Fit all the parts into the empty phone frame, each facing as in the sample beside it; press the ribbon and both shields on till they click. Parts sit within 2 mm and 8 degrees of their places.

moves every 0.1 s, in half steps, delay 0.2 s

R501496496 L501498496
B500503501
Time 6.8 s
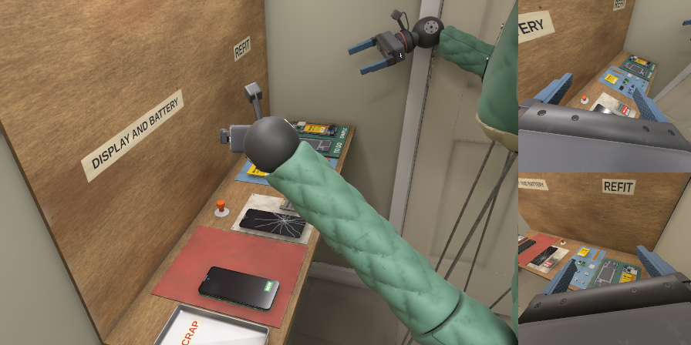C533 R564598543405531494488481597110e719622486 L490597434482538591598513514110e587638318

B500510505
B500520510
B501530515
B501540519
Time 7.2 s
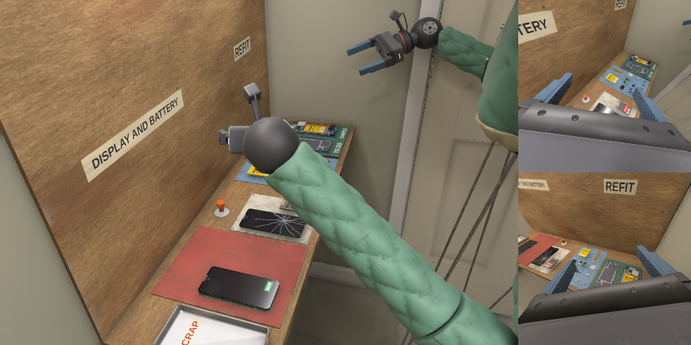C533 R560598540405531493487482597110e715623484 L488596429481538590598513515110e585638314

B500549523
R497498495 B500555526
B500560529
B500563531
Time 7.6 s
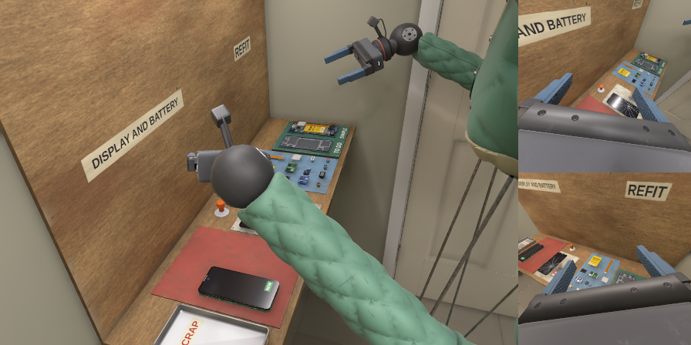C533 R538598519406531487481481596110e696623475 L472597404475538589597513521110e578638296

B500564531
B500564531
B500562530
R502496499 B500558528
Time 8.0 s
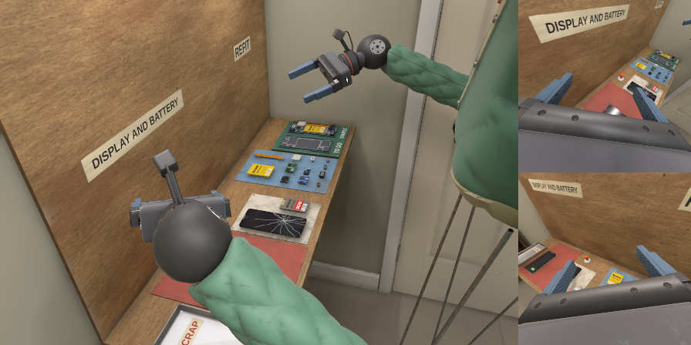C533 R511598490407531479472481594110e673622460 L456597370468538587595513530110e570638272

L501498498 B500551525
B500546522
B500536518
B500526513
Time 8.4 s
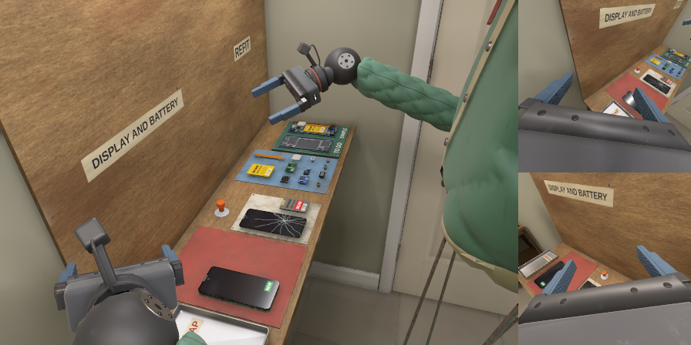C533 R490598464409531472466481592110e654622446 L444597340461538584592513537110e566638251

B500515508
hold
hold
hold
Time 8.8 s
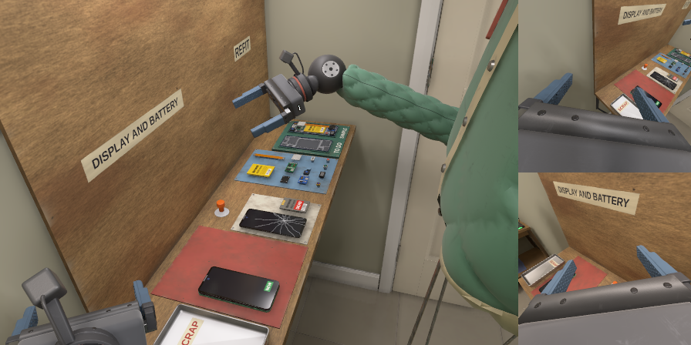C533 R484598455410531470463481591110e648622441 L441597330459538583591513539110e564638244

hold
hold
hold
R503498497
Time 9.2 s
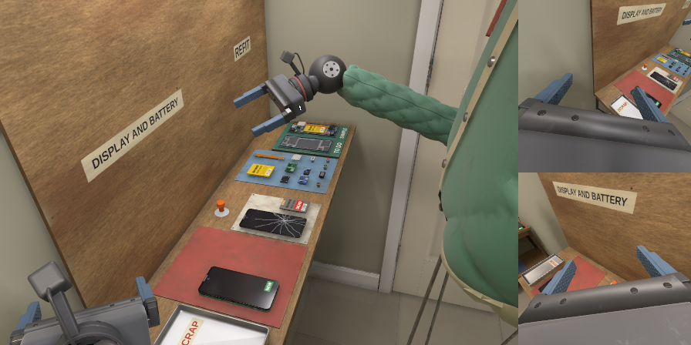C533 R484598456410531470463481591110e648622441 L441597331459538583591513539110e564638244

R509502505499502498500
R520510516498506493500
R531516523498510491500
R545526533497514487500
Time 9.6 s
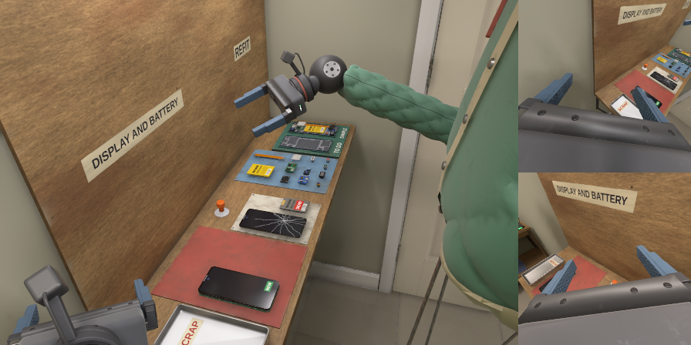C533 R486599457410533471464483592110e650622441 L441597331459538583591513539110e564638244

R559534543495520482500
R570542555493524479500
R577546561494528478500
R578548563494528478500
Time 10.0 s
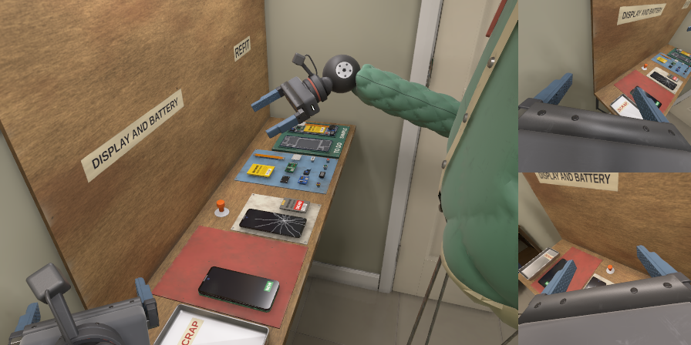C533 R497606466411542482475490596110e660619436 L441597331459538583591513539110e565638244

R581550566494530478500
R583550568494532478500
R583550567493532479500
R580546564495532482500
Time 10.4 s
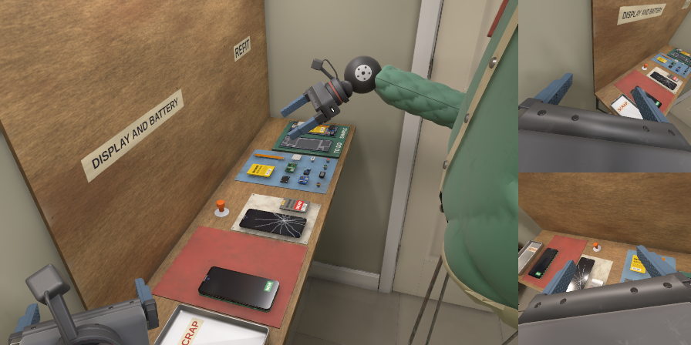C533 R513617480417555497495497600110e669616428 L441597331459538583591513539110e564638244

R578546563497532482500e525496463
R577544561497530482500e515502461
R573540558498530485500e485528436
R560532546497526487500e471538432
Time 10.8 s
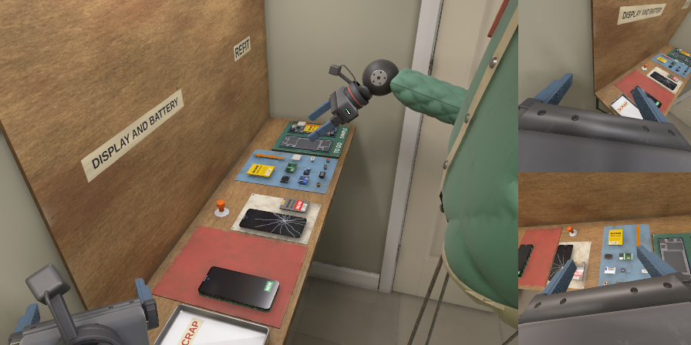C533 R530627494425565512516500599110e675615420 L441597331459538583591513539110e564638244

R545524533498520491500e464536442
R529514523500512494500e466530457
R520510512501508496500e470526467
R509502505e482514483
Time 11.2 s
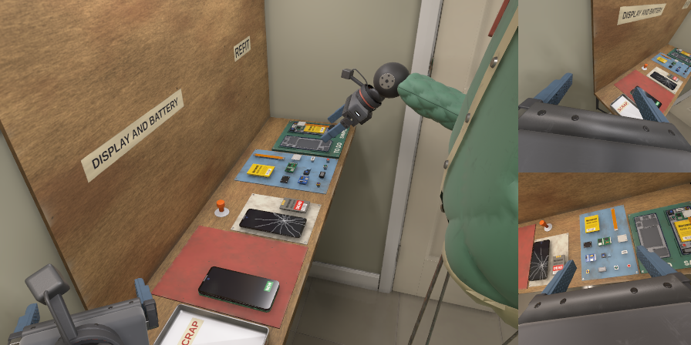C533 R540633502432570521531501595110e668622408 L441597331459538583591513539110e564638244

R504498501
hold
hold
hold
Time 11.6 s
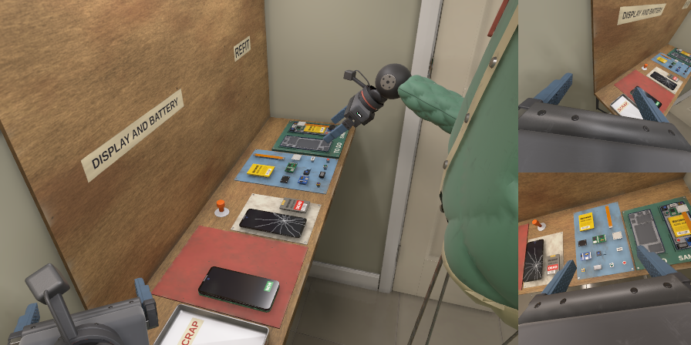C533 R541634503433571523532500595110e666623406 L441597331459538583591513539110e564638244

hold
hold
R499496496
R500494494
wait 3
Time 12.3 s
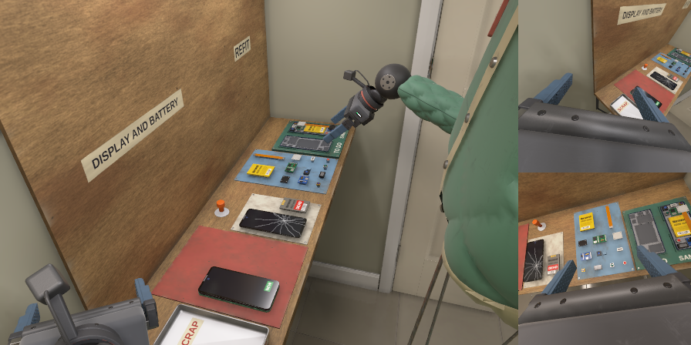C533 R541634502433571523532500595110e666624406 L441597331459538583591513539110e564638244

R501492496
R499488498
R487490501
R474498503499500498500e452528499
R455520504e418546490
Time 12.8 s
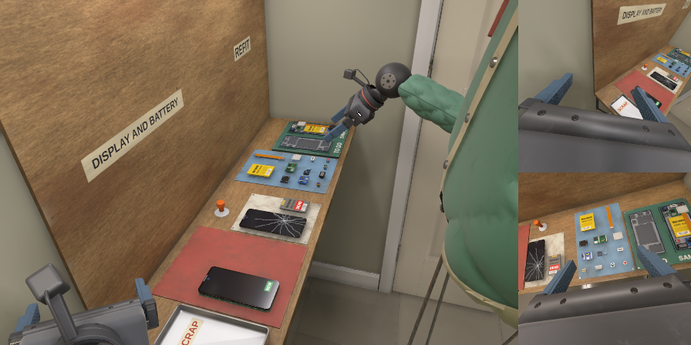C533 R540632502433571523532500595110e665624406 L441597331459538583591513539110e564638244

R438542506499502496500
R427562509498502493500e417536506
R426570511498502493500e395542488
R429574508498502493500e395540482
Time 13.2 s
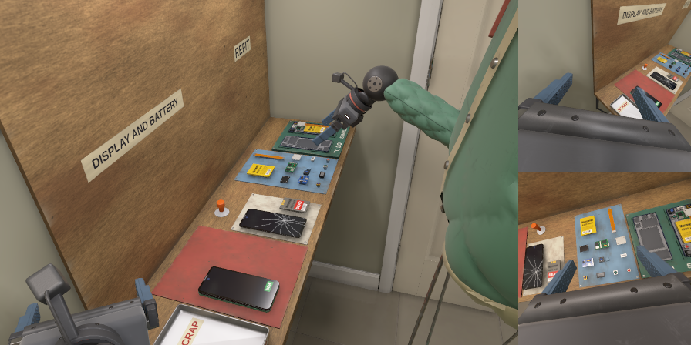C533 R530638504435573523533500594110e649632406 L441597331459538583591513539110e564638244

R438568506
R453556506499500496500
R464548503499500496460
R479530500499502498460
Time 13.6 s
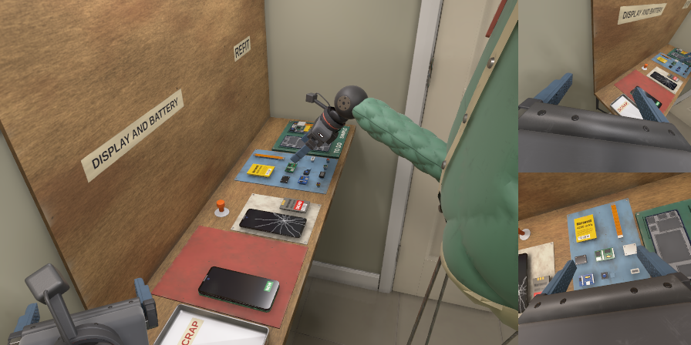C533 R517652506438575522534500594110e635638404 L441597331459538583591513539110e564638244

R490516499500502500460
R498506499500500500460
R501502498500500500480
hold
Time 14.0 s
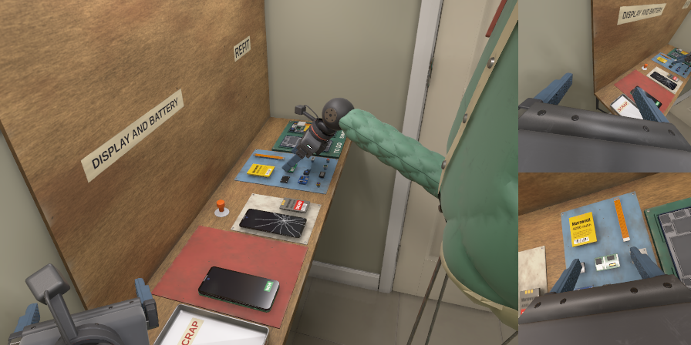C533 R512660507439577522534500594070e629639404 L441597331459538583591513539110e565638244

hold
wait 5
R502496501
hold
hold
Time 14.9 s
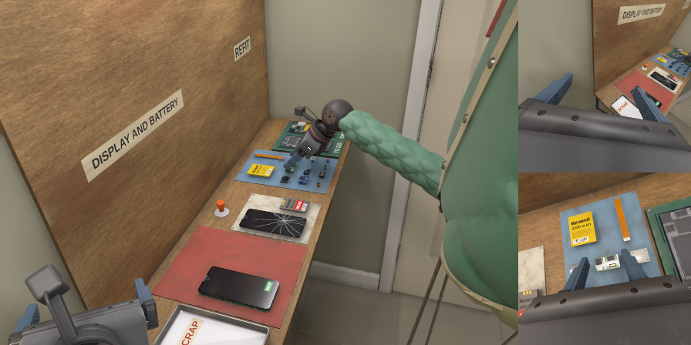C533 R512661507439577522534500594058e629639404 L441597331459538583591513539110e565638244

hold
R501502498
R501508498
R501512496
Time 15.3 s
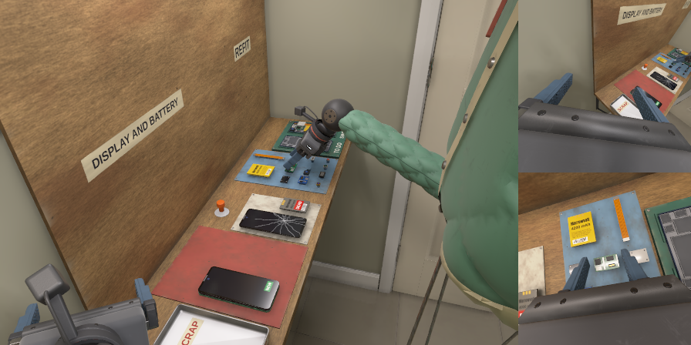C533 R512661507439577522534500594058e629639404 L441597331459538583591513539110e565638244

R501512498
R501508498
hold
hold
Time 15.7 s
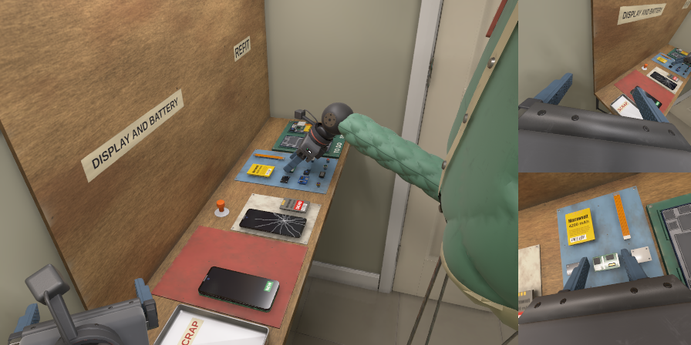C533 R512664507439577522534501594058e629639403 L441597331459538583591513539110e565638244

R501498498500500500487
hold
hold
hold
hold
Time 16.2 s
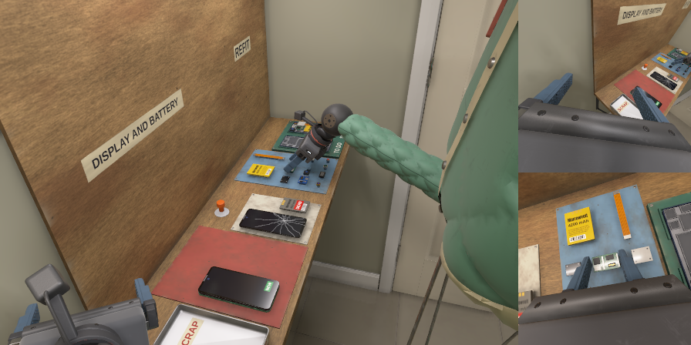C533 R512664507440577521534501594047e629639403 L441597331459538583591513539110e565638244

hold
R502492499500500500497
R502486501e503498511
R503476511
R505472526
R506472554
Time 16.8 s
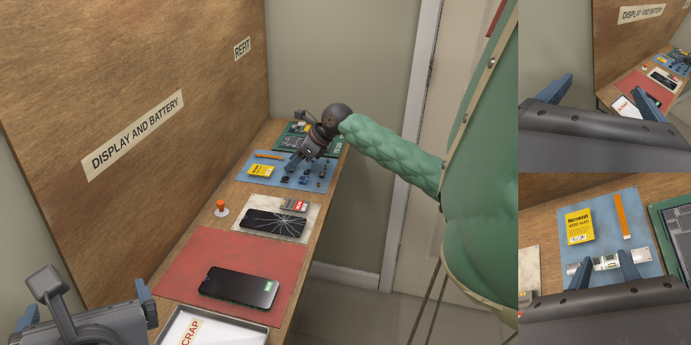C533 R512663507440577521534501594047e630639405 L441597331459538583591513539110e565638244

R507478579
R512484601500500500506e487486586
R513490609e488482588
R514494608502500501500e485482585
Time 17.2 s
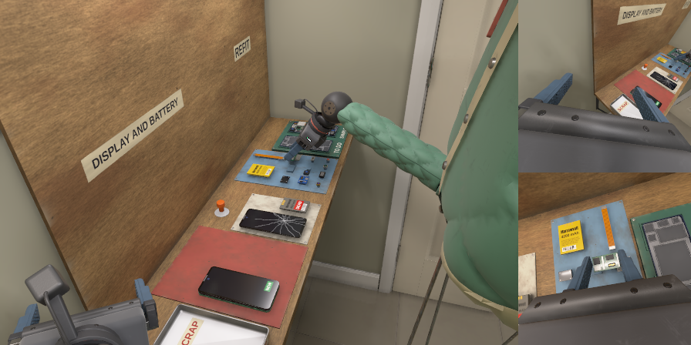C533 R513658520439577521534501594048e627637417 L441597331459538583591513539110e564638244

R512498599
R511502580
R506502560
R504506536
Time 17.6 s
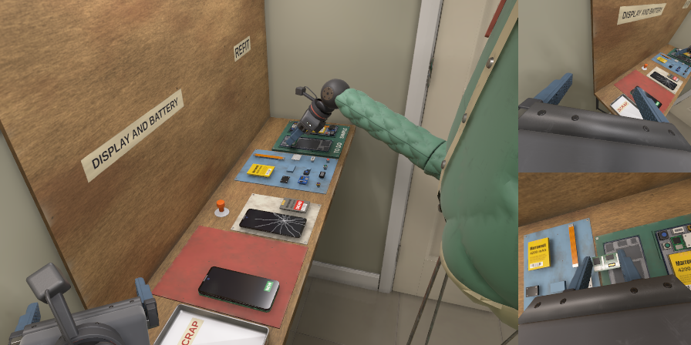C533 R515658542439577521534501594047e624634432 L441597331459538583591513539110e564638244

R503504519
R502504507
hold
hold
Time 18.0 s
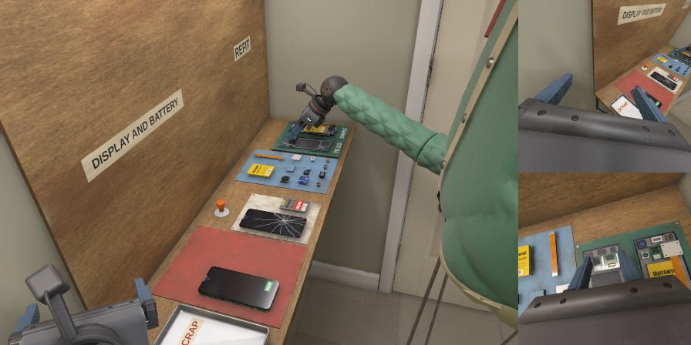C533 R516660549439577522534500594047e622633436 L441597331459538583591513539110e565638244

hold
R501502496
R501508496
R501512498
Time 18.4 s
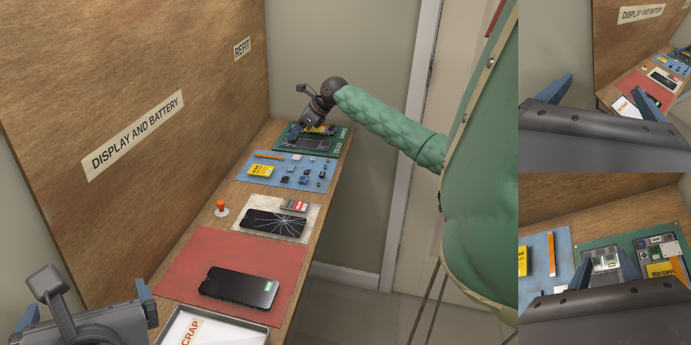C533 R516661549439577522534500594047e622633436 L441597331459538583591513539110e565638244

R501510498
R501504498
R501500498500500500510
R501498498500500500506
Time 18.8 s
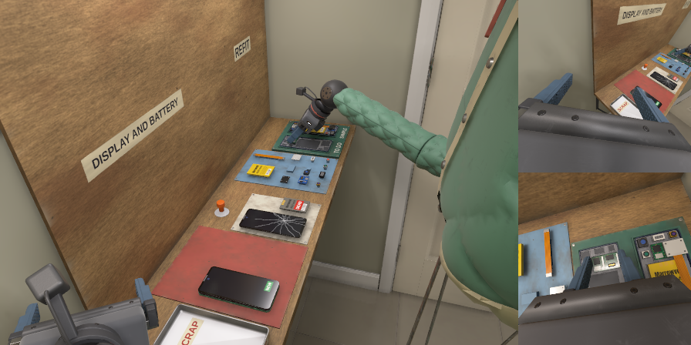C533 R516663549439577522534500594047e622633435 L441597331459538583591513539110e565638244

hold
hold
hold
hold
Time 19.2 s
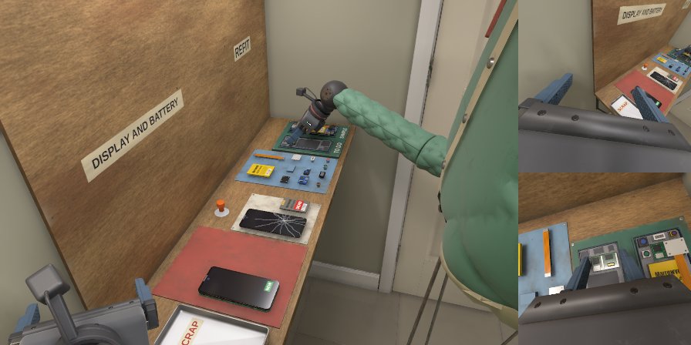C533 R516664550439577522534500594053e622633435 L441597331459538583591513539110e565638244

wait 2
R501492496
R501486496
R503478488
R508470477500500500475e516498496
R518472457
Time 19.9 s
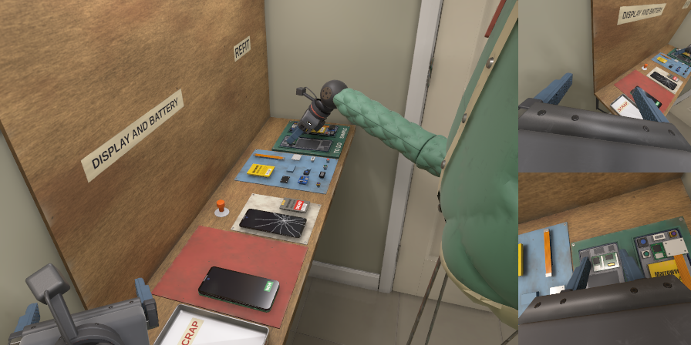C533 R516662549439577522534500594053e622633435 L441597331459538583591513539110e565638244

R527476439
R535484418
R537488411
R537496413
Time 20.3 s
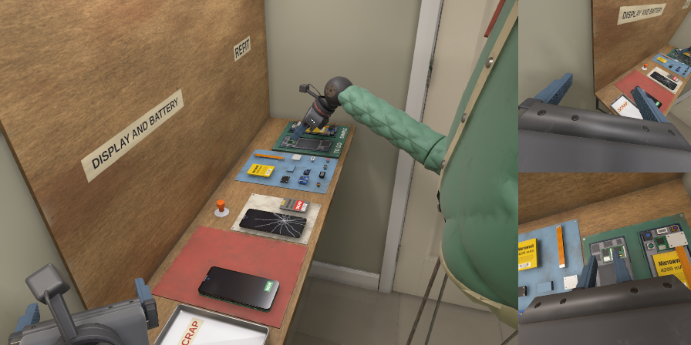C533 R520658540440577522534500594028e630634426 L441597331459538583591513539110e565638244

R532504420e542502437
R526508435
R520510450
R513510466
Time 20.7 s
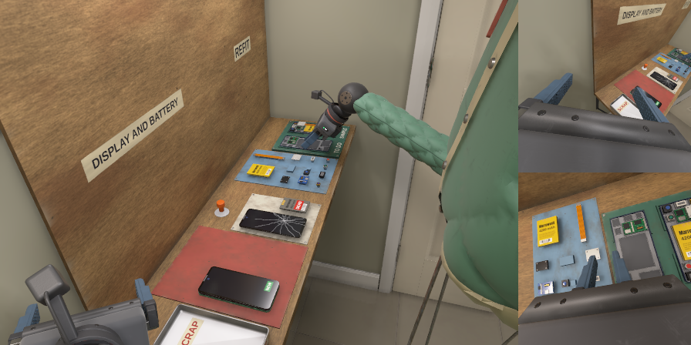C533 R527658523440577522534500594028e638635413 L441597330459538583591513539110e564638244

R507506481
R502502492
R501502496
hold
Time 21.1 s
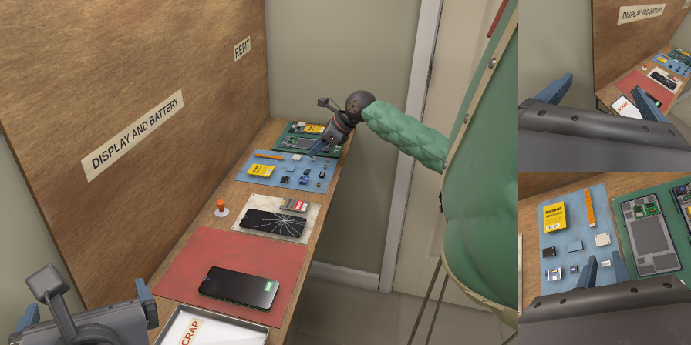C533 R529660517439577522534500594028e640635408 L441597331459538583591513539110e564638244

hold
hold
R501500496
R501506496
R501512498
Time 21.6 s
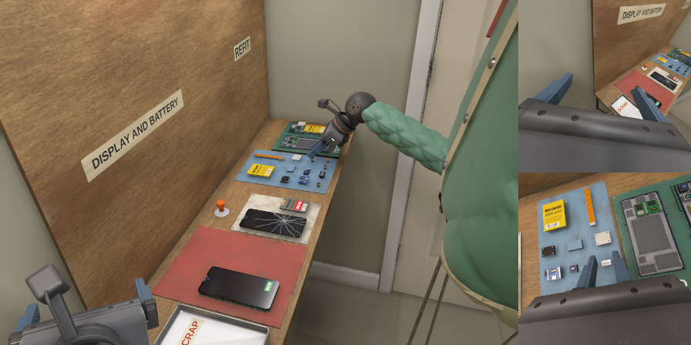C533 R529661517439577521534500594028e640635408 L441597331459538583591513539110e564638244

R501512498
R501506498
hold
hold
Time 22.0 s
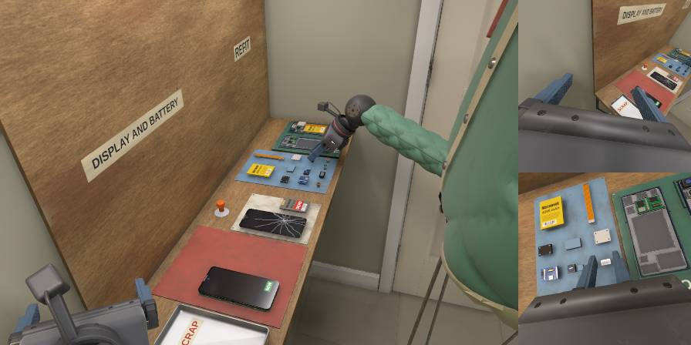C533 R529663517439577521534500594028e640636407 L441597331459538583591513539110e564638244

R501496498502500499487
hold
R501498498500500500500
hold
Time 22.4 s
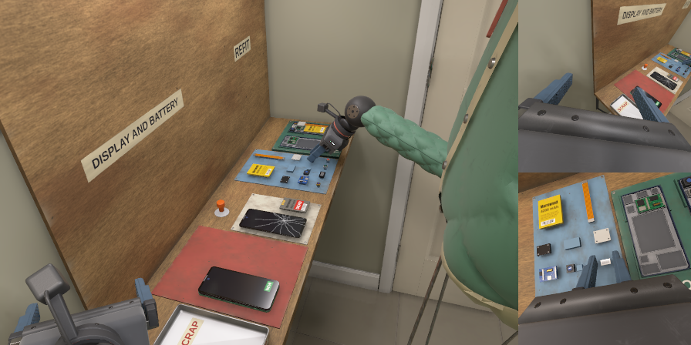C533 R529664517440577522534499594018e640636407 L441597331459538583591513539110e564638244

hold
R501498498500500500497
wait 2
R501492498
R500488500
R496478507
R489472518
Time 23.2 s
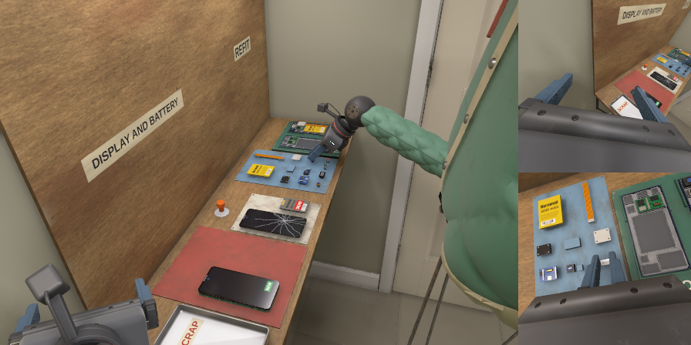C533 R529663517440577522534500594017e640636407 L441597331459538583591513539110e564638244

R475470539
R463476558e462498568
R452484576e452494582
R450490584
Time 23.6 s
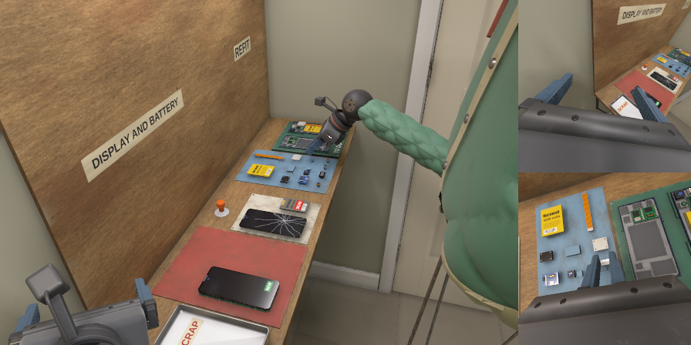C533 R526658523440577522534500594017e635636416 L441597331459538583591513539110e564638244

R448492583
R455498575
R463502560
R473504544
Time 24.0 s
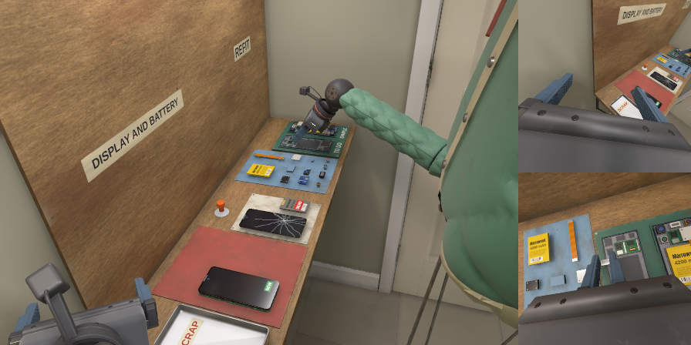C533 R515658540440577521534500594017e623634431 L441597331459538583591513539110e565638244

R482506526
R492506514
R498504506
R500500500
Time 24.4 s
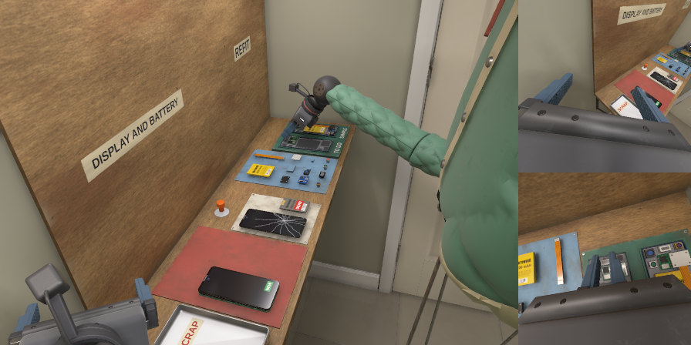C533 R510659549440577521534500594017e618633437 L441597331459538583591513539110e565638244

hold
hold
hold
R501502496
R501506496
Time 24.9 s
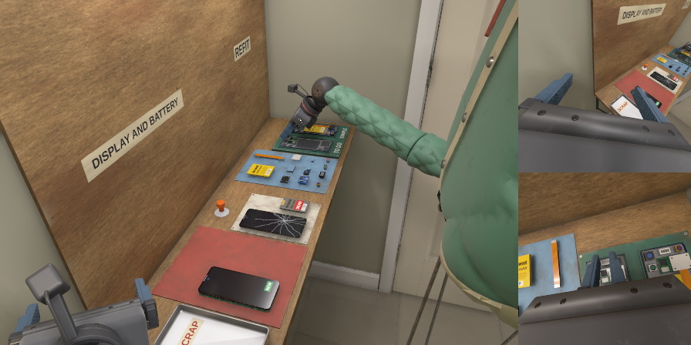C533 R510660550440577522534500594017e617633437 L441597331459538583591513539110e565638244

R501510496e501498504
R501510498
R501508498
R501502498500500500506
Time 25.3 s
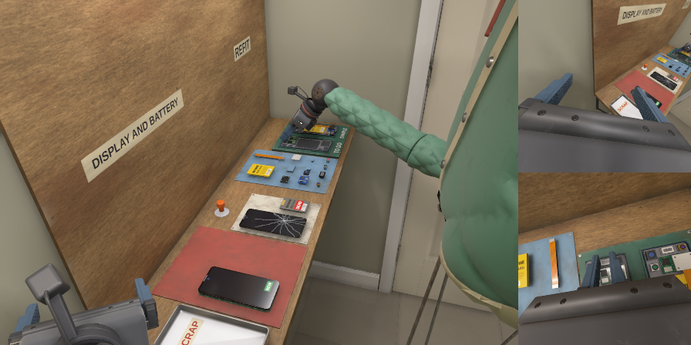C533 R510663549440577522534500594017e618633437 L441597331459538583591513539110e565638244

hold
hold
hold
hold
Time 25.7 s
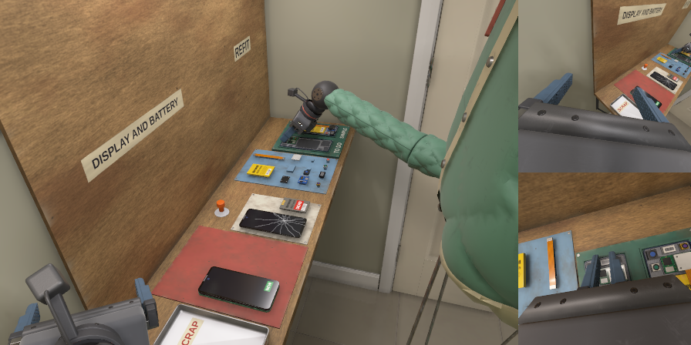C533 R509664549440577522534500594023e618633437 L441597331459538583591513539110e565638244

hold
R501492496
R501486496
R503480488500498500500
R506476479500494500503
R510478472500484500500
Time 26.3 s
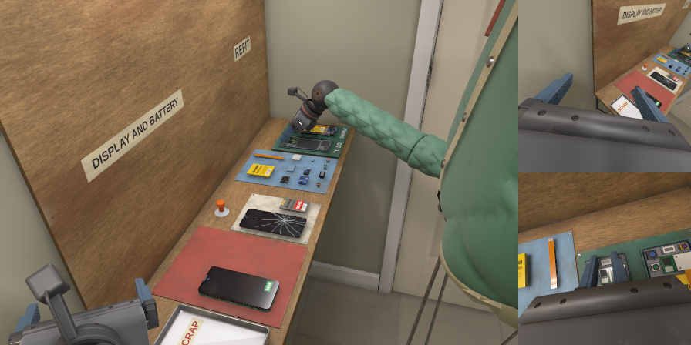C533 R509662549440577522534500594023e618633437 L441597331459538583591513539110e565638244

R511484468502474501500
R510490463500466500500
R512492458500462500500
R512490458500460500500
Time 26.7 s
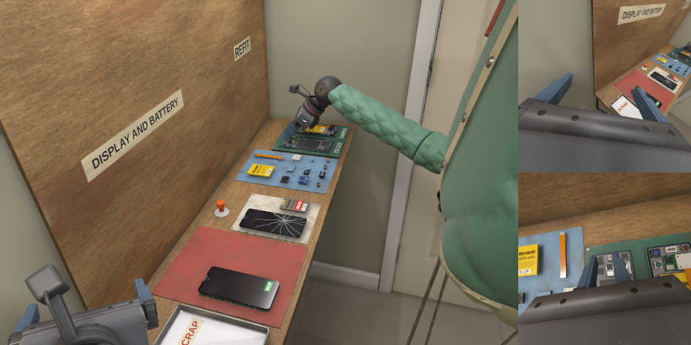C533 R511659544438577514521499598026e624631438 L441597331459538583591513539110e565638244

R512492456499462502500
R512492458499462502500
R512494456500462500500
R512494456500460500500
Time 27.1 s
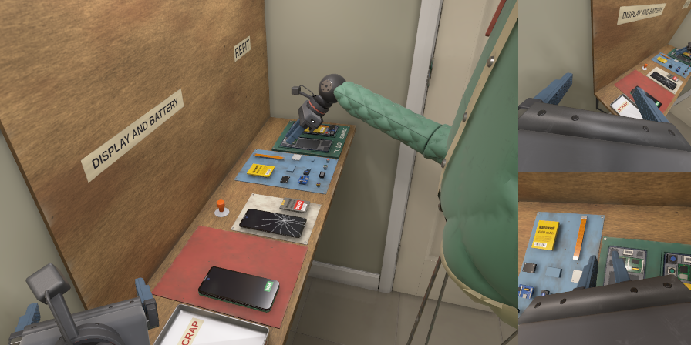C533 R514658535436577497494500600026e631628442 L441597331459538583591513539110e565638244

R514496456500460500500
R514496456498460499500
R512496458498462499500
R512496456500462500500
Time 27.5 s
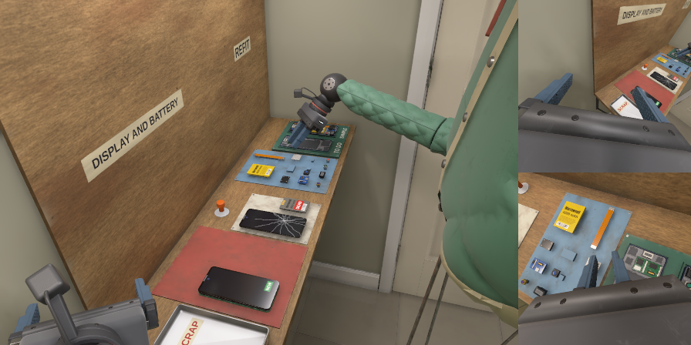C533 R516658527440577479467499594026e636624447 L441597331459538583591513539110e565638244

R512498456500462500500
R514498456500462500500
R514498456500460500500
R514498456500460500500
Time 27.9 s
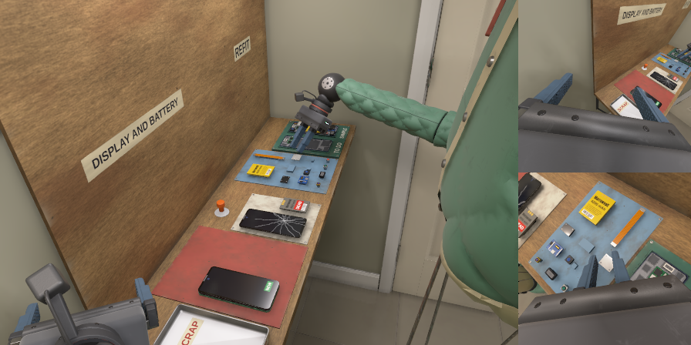C533 R518658518447577463443500582026e639621452 L441597331459538583591513539110e565638244

R512500458500462500500
R512500458498462499500
R512502458498462499500
R513502460500464500500
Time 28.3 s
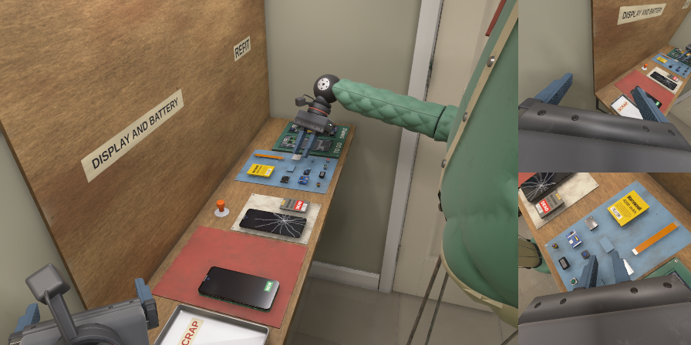C533 R521659510459577451422499563026e640617457 L441597331459538583591513539110e565638244

R512502464500468500500
R510502465500474500500
R508502471500480500500
R506504477500488500500
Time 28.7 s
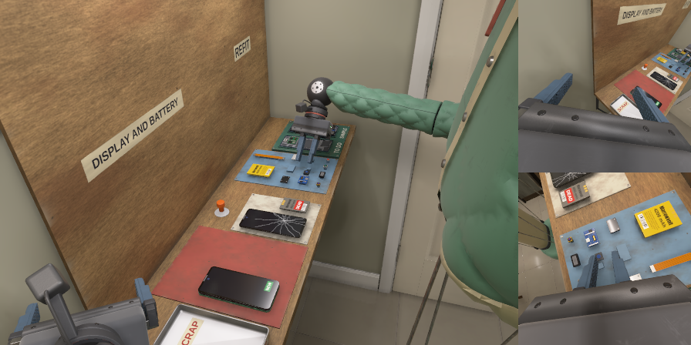C533 R523660502473577442409500542026e640615461 L441597331459538583591513539110e565638244

R504504485
R503504490
hold
R501498496
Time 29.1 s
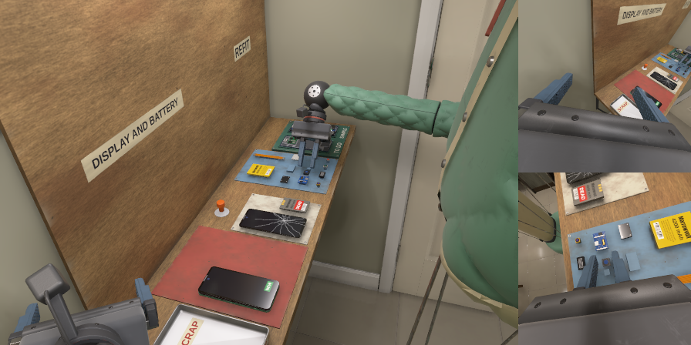C533 R524661498477577440407500536026e641615461 L441597331459538583591513539110e565638244

hold
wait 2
R501502498
R501508498
R501512498
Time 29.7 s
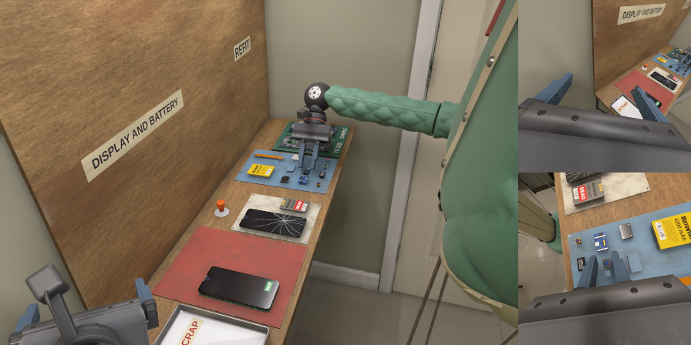C533 R524662498477577440407500536026e641615460 L441597331459538583591513539110e565638244

R501512498
hold
R501502496
hold
